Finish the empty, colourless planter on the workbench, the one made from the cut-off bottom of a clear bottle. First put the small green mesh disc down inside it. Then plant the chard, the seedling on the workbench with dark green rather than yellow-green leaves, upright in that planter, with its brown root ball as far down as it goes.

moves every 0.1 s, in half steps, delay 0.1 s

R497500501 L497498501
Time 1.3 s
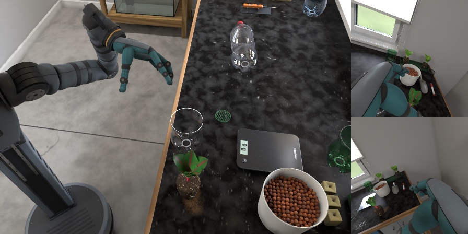C550 R390612289563554556571491430096t515488623i521606624m504606625r487607622l472604602e306645276 L480618378518552417402511485096t515512623i521394624m504394625r487393622l472396602e437658440

Lm500502500
Li498500500m500519499r500511501l500502501
Li496500500m500544485r500542494l502524507
Li495500500m502556462r502564467l506554496
Lm502542456r503552448l507562468
Li498500500m502519468r502525456l504539454
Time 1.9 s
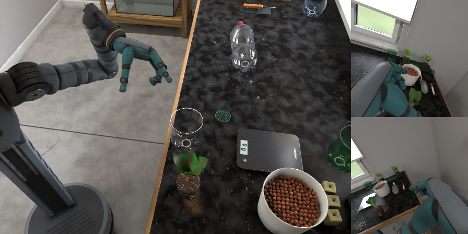C550 R390612289563554556571491430096t515488623i521606624m504606625r487607622l472604602e306645276 L480618378518552417402511485076t515512623i517395624m505447600r488449604l476436606e437658440

Ll502512462
Lm500501494
L496500501i500501500m500500495r500499495l501499494
L504508506504500501500t500494501i499506501l500500498
L519520517509498503500t500489501i499511501
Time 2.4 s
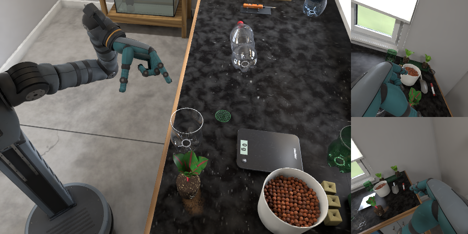C550 R390612289563554556571491430096t515488623i521606624m504606625r487607622l472604602e306645276 L480619378518553417402511485071t515512623i516396624m506457575r490460568l479461560e437658440

L536536530515496505500t500488501
L550550539521494507500t500494500i500507500
L556558545526492509500t499495500i500504500
L558560546528492510500t500493501i501508501m500500499r500500499l501500499
L559558544527494507500t500497500i500502500m501500500l501500500
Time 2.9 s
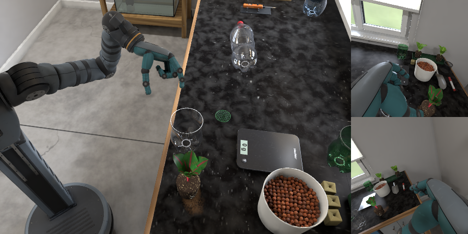C550 R390612289563554556571491430096t515488623i521606624m504606625r487607622l472604602e306645276 L491630386517567427402507483053t515500624i515408625m506456574r490460567l478461560e435659441

L559558544527494507500m500500501
L559560544528492510500m500500501
L559560544528492510500
L559560544529492508500
L561560544527492507500
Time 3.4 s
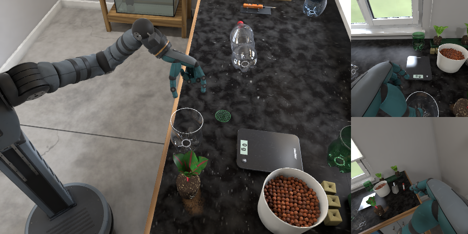C550 R390612289563554556571491430096t515488623i521606624m504606625r487607622l472604602e306645276 L510650401513586451403502478049t515497624i515410625m506456575r490460566l479461559e435655443

L559560544527492507500
L560562542527492507500
L558564539525492507500
L555568538525492507500
L551572535523494506500
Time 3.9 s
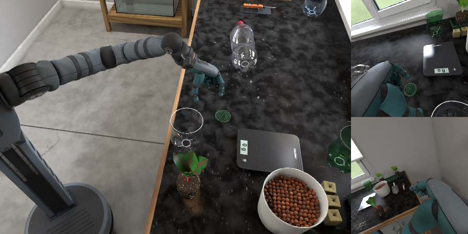C550 R390612289563554556571491430096t515488623i521606624m504606625r487607622l472604602e306645276 L527669413507596475404500472049t515497624i515410625m506456575r490460566l479461559e440648441

L548574532521494505500
L543574530520494505500
L536572525516496503500
L529564521512496502500
L523554519510496501500
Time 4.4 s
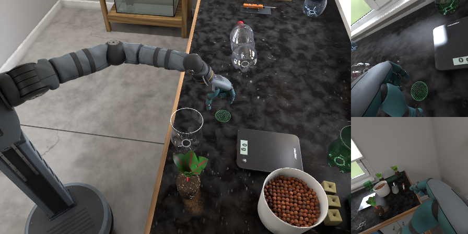C550 R391612289563554556571491430096t515488623i521606624m504606625r487607622l472604602e306645276 L539690422501600493405499468049t515497624i515410625m506456575r490460566l479461559e448638434

L518540515508496501500
L510524508
L504516501
L495522496499500502500e514496465
L494520498501500503500e516488453
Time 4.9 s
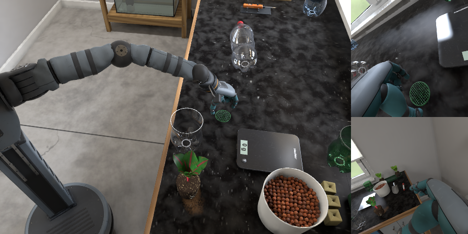C550 R390612289563554556571491430096t515488623i521606624m504606625r487607622l472604602e306645276 L543700425500600498406499466049t515497624i515410625m506456575r490460566l479461559e456630422

L502502505503498497500e516486455
L502490505e509490474
Le503496491
R495498502 L495498502500500500500
hold
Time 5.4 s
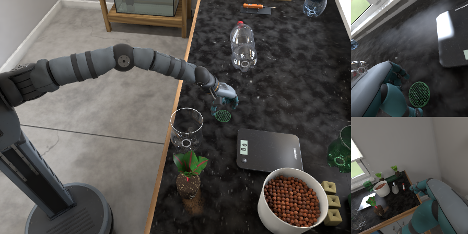C550 R390612289563554556571491430096t515488623i521606624m504606625r487607622l472604602e306645276 L544701426500600500406500466049t515497624i515410625m506456575r490460566l479461559e459627415

hold
R496502499
R496508501e503510499 L496496499e500506500
R496518501e504518499 Le499508502
R497524501e504526499 Le497510503
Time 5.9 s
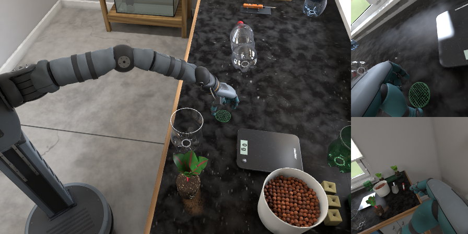C550 R390613289563554556571491430096t515488623i521606624m504606625r487607622l472604602e306646276 L544701426500600500406500466049t515497624i515410625m506456575r490460566l479461559e459628415

R497528501e503530499 Le497510503
R496530501e503530499 Le497512503
R496526501e503528499 L494498500e497512503
R496520501e504522499 Le497508503
R497510501 L496498501
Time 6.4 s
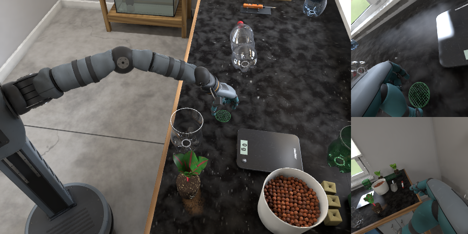C550 R390621289563554556571491430096t515488623i521606624m504606625r487607622l472604602e306654276 L544702426500600500406500466049t515497624i515410625m506456575r490460566l479461559e457631416

hold
hold
R496502501
hold
hold
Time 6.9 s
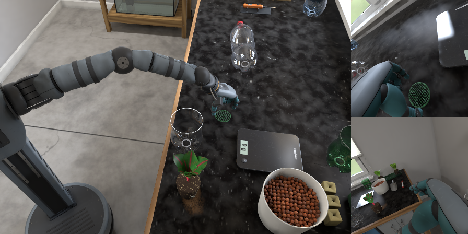C550 R390622289563554556571491430096t515488623i521606624m504606625r487607622l472604602e306655276 L544702426500600500406500466049t515497624i515410625m506456575r490460566l479461559e457631416

L494508500
L494518500
L494518500
L494514498
L494512498
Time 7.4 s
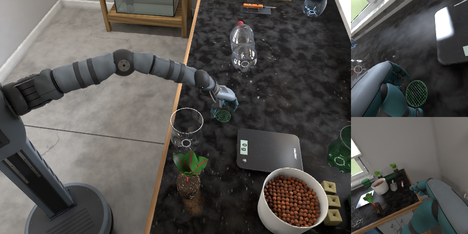C550 R390622289563554556571491430096t515488623i521606624m504606625r487607622l472604602e306655276 L544705426500600500406500466049t515497624i515410625m506456575r490460566l479461559e458633416

L494510498
L496506501
hold
hold
hold
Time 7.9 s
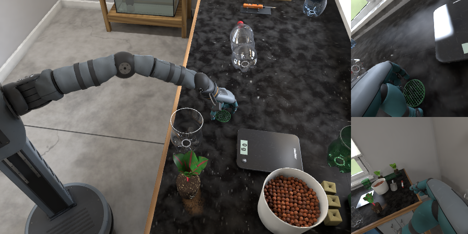C550 R390622289563554556571491430096t515488623i521606624m504606625r487607622l472604602e306655276 L544708426500600500406500466049t515497624i515410625m506456575r490460566l479461559e458635415

hold
L494500500t500497500i500502500
L494502500t500495500i500506500m500500499
Lt500493501i500508501m500500497r500500497l500500498
L496502501i500508501
Lt500493500i501507500m500500497r500500497l500500497
Lm500500497r500500497
Lm500500497l501499498
Lt500494500i500505500m500500497r500499497l501499498
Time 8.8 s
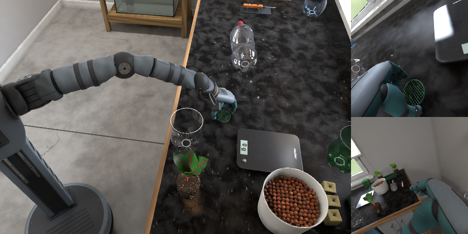C550 R390622289563554556571491430096t515488623i521606624m504606625r487607622l472604602e306655276 L544707425500600500406500466039t515491625i515418625m506456571r490460563l479461557e458635415

hold
Lt500494500i500506500m500499498l500499498
hold
Lt501494500i501505500r500499499
Lt501494500i501505500m500500499
hold
Lt500493499i500505499
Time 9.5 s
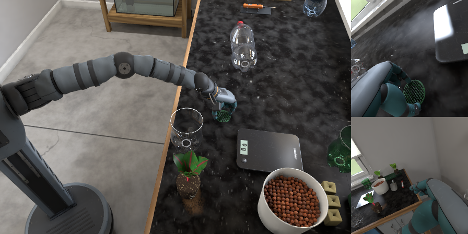C550 R390622289563554556571491430096t515488623i521606624m504606625r487607622l472604602e306655276 L544707425500600500406500466031t515486625i516424625m506455566r490458559l479459553e458635415

hold
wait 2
L495500502
L495496502
L496488501
L494476498
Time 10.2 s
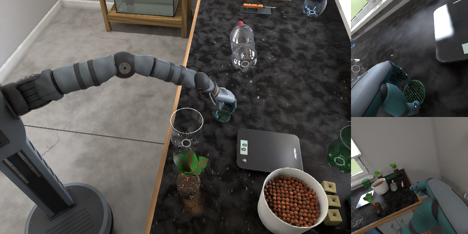C550 R391622289563554556571491430096t515488623i521606624m504606625r487607622l472604602e306655276 L544707426500600500406500466028t515482624i515425625m506456566r490458559l479459553e458635415

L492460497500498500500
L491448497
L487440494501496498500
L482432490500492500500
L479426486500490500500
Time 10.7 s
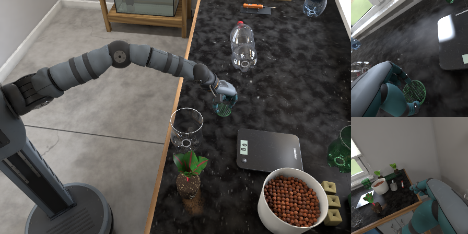C550 R390622289563554556571491430096t515488623i521606624m504606625r487607622l472604602e306655276 L543695424500600500407500463027t515482624i515425625m506456566r490458559l479459553e456626417

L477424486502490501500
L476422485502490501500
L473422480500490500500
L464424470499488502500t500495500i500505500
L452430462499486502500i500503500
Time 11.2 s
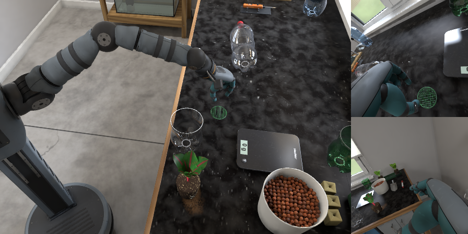C550 R390622289563554556571491430096t515488623i521606624m504606625r487607622l472604602e306655276 L538676420501600500411501455023t515480624i515428624m506456566r490458559l479459553e450609414

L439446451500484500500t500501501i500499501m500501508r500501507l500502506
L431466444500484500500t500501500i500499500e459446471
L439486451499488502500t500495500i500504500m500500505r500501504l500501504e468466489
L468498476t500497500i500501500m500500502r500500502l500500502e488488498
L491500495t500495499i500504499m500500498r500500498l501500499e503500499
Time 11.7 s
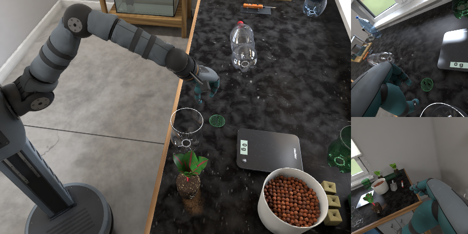C550 R390622289563554556571491430096t515488623i521606624m504606625r487607622l472604602e306655276 L522664407500600500418500443018t515477624i515431625m506457573r490460565l478461559e439593408

Lt500502500i500498500m500500501r500500501l501500501e504504499
hold
Lt500504501i500496501l500500501
L506504508t500508501i499492501m500500501
L521512520500504500500t500513500i499488500e522528522
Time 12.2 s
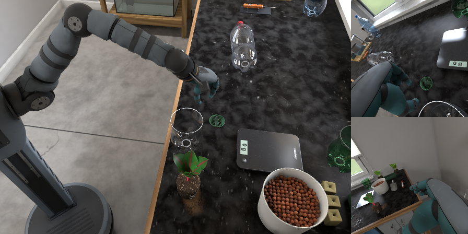C550 R390622289563554556571491430096t515488623i521606624m504606625r487607622l472604602e306655276 L522664407500600500418500443020t515478624i516429625m506457574r490460566l479461560e439592408

L536526531500506500500t500516500i500484500e531544532
L547538542501508498500t500514500i500486500
L547550542501508498500t500509500
L539558533500506500500i500497500
L528560524501506498500
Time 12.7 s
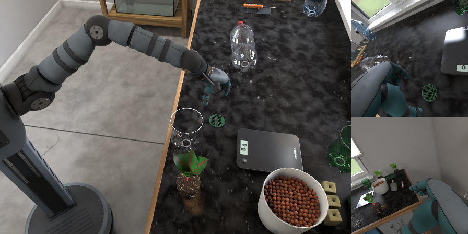C550 R390622289563554556571491430096t515488623i521606624m504606625r487607622l472604602e306655276 L533674416499600500415499448048t515496625i515410626m506457574r490460566l479461560e447604414

L516562516
L507560509
L502556505498502499500
L499552504
L497550503
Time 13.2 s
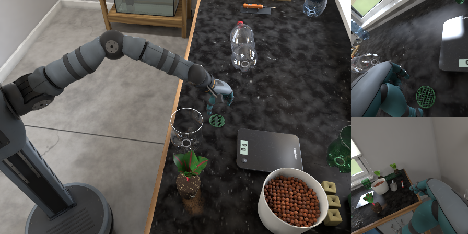C550 R390622289563554556571491430096t515488623i521606624m504606625r487607622l472604602e306655276 L538691419499600500413499450049t515497625i515410625m506457574r490460566l479461560e453617416

L497544501501500498500
L497536501
L497524501
hold
hold
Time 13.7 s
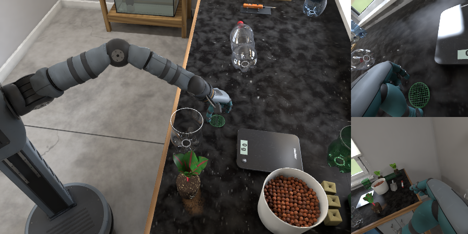C550 R390622289563554556571491430096t515488623i521606624m504606625r487607622l472604602e306655276 L538702420500600500413500451049t515497625i515410625m506457574r490460566l479461560e456623415

hold
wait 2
L492496499
hold
hold
L496498501
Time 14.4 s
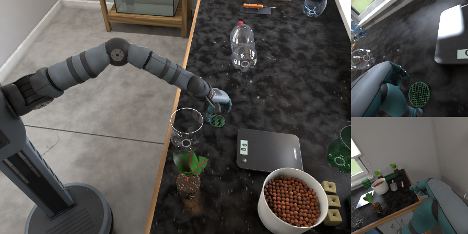C550 R390622289563554556571491430096t515488623i521606624m504606625r487607622l472604602e306655276 L537701420500600500413500451049t515497625i515410625m506457574r490460566l479461560e456622414

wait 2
L497508501500502500500
L497520501
L497522503
L497520503
L497516503
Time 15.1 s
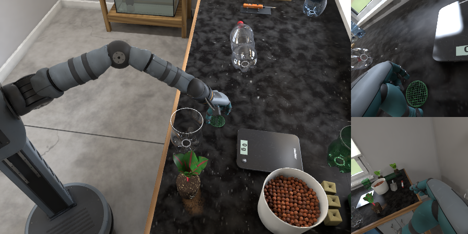C550 R390622289563554556571491430096t515488623i521606624m504606625r487607622l472604602e306655276 L538705420500600500413500451049t515497625i515410625m506457574r490460566l479461560e457625414

L496512501
L496506501
hold
L496504501
hold
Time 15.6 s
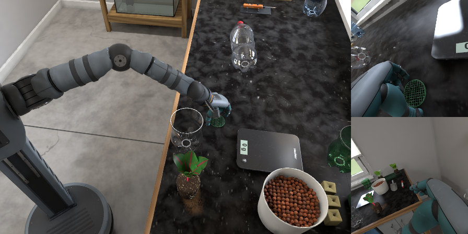C550 R390622289563554556571491430096t515488623i521606624m504606625r487607622l472604602e306655276 L538707420500600500413500451049t515497625i515410625m506457574r490460566l479461560e457627414

Lt500499500i500502500
Lt500493500i500508500
Lt500489500i500512500
Li501513500
Lt501489500i501512500
Lt501490500i501511500
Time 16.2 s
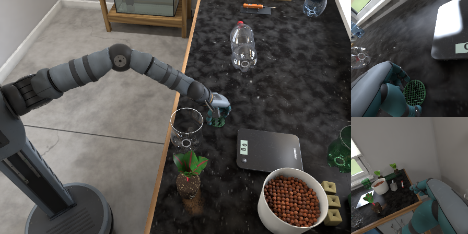C550 R390622289563554556571491430096t515488623i521606624m504606625r487607622l472604602e306655276 L538707420500600500413500451037t515490625i515420625m506457574r490460566l479461560e457627414

Lt500490500i500505500
Lt500503500i500505500
Lt500501500i500501500
Lt501496499i501507499m500500499r500500499l500500499
Lt501494499i501507499m500500497r500500497l500500497
hold
Lt500495500m500500497r500500497
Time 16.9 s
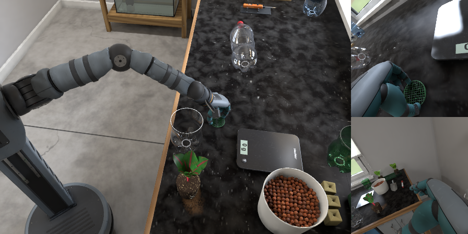C550 R390622289563554556571491430096t515488623i521606624m504606625r487607622l472604602e306655276 L538707420501600500413501451029t515485624i515426625m506457573r490460565l479461559e457627414

Lm500500497r500500497l501499498
hold
Lm500500497r500499498l501499498
L493502502
L493498502m500499498r499499498l500499498
